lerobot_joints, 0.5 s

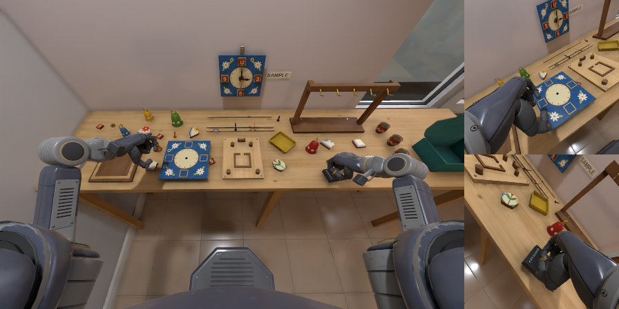R joints 95 44 -80 90 66 -67 -39, 433 -404 883, 0 0 -100, 91 40 0, 0, tips 18 36 106, 19 54 108, 7 44 63, -10 41 57, -22 41 51. L joints 86 39 -69 112 63 -80 3, 437 267 998, 0 -34 -94, -98 17 -6, 18, tips 17 -24 107, 17 -70 107, 6 -44 74, -10 -40 66, -21 -39 59. Torso joints 637. Base. Head 0 55. Camera 105 -1 1488, 57 0 -82, 0 -100 0
{"right_j1.pos": 95.0, "right_j2.pos": 44.3, "right_j3.pos": -80.0, "right_j4.pos": 90.0, "right_j5.pos": 66.4, "right_j6.pos": -67.4, "right_j7.pos": -39.3, "right_grip.pos": 0, "right_thumb_x.pos": 17.7, "right_thumb_y.pos": 36.0, "right_thumb_z.pos": 105.8, "right_index_x.pos": 18.8, "right_index_y.pos": 53.8, "right_index_z.pos": 107.8, "right_middle_x.pos": 6.5, "right_middle_y.pos": 44.4, "right_middle_z.pos": 63.2, "right_ring_x.pos": -9.7, "right_ring_y.pos": 41.3, "right_ring_z.pos": 56.6, "right_little_x.pos": -21.8, "right_little_y.pos": 41.3, "right_little_z.pos": 51.5, "left_j1.pos": 86.1, "left_j2.pos": 39.1, "left_j3.pos": -69.2, "left_j4.pos": 111.6, "left_j5.pos": 63.4, "left_j6.pos": -79.9, "left_j7.pos": 2.6, "left_grip.pos": 18, "left_thumb_x.pos": 17.3, "left_thumb_y.pos": -24.0, "left_thumb_z.pos": 106.7, "left_index_x.pos": 17.1, "left_index_y.pos": -70.0, "left_index_z.pos": 107.4, "left_middle_x.pos": 6.0, "left_middle_y.pos": -43.5, "left_middle_z.pos": 74.2, "left_ring_x.pos": -9.8, "left_ring_y.pos": -39.9, "left_ring_z.pos": 65.9, "left_little_x.pos": -21.2, "left_little_y.pos": -38.9, "left_little_z.pos": 59.4, "t1.pos": 637.1, "forward.pos": 0.0, "left.pos": 0.0, "turn_left.pos": 0.0, "pan.pos": -0.1, "tilt.pos": 54.9}

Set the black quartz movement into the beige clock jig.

{"right_j1.pos": 85.0, "right_j2.pos": 46.1, "right_j3.pos": -80.6, "right_j4.pos": 93.9, "right_j5.pos": 70.7, "right_j6.pos": -70.1, "right_j7.pos": -41.0, "right_grip.pos": 0, "right_thumb_x.pos": 18.3, "right_thumb_y.pos": 41.3, "right_thumb_z.pos": 102.7, "right_index_x.pos": 19.9, "right_index_y.pos": 48.0, "right_index_z.pos": 104.5, "right_middle_x.pos": 6.5, "right_middle_y.pos": 44.4, "right_middle_z.pos": 63.1, "right_ring_x.pos": -10.7, "right_ring_y.pos": 43.2, "right_ring_z.pos": 55.7, "right_little_x.pos": -21.8, "right_little_y.pos": 42.1, "right_little_z.pos": 50.6, "left_j1.pos": 86.1, "left_j2.pos": 39.2, "left_j3.pos": -69.1, "left_j4.pos": 111.6, "left_j5.pos": 63.5, "left_j6.pos": -79.9, "left_j7.pos": 2.8, "left_grip.pos": 19, "left_thumb_x.pos": 17.3, "left_thumb_y.pos": -23.8, "left_thumb_z.pos": 106.8, "left_index_x.pos": 17.1, "left_index_y.pos": -70.1, "left_index_z.pos": 107.5, "left_middle_x.pos": 6.0, "left_middle_y.pos": -43.2, "left_middle_z.pos": 74.2, "left_ring_x.pos": -9.9, "left_ring_y.pos": -40.4, "left_ring_z.pos": 66.0, "left_little_x.pos": -20.6, "left_little_y.pos": -38.9, "left_little_z.pos": 59.5, "t1.pos": 636.3, "forward.pos": 0.0, "left.pos": 0.0, "turn_left.pos": 0.0, "pan.pos": -0.2, "tilt.pos": 54.9}
